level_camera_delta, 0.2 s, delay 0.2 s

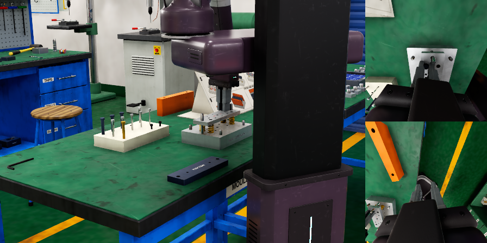R 491 308 1796, -1 100 0, 96 1 -27, 26. L 132 392 1738, -1 100 1, 69 1 -72, 14. Base. Camera 487, 0 25 97, 100 2 0

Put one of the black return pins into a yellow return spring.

R500500500 L499500499500500500515 B500500500
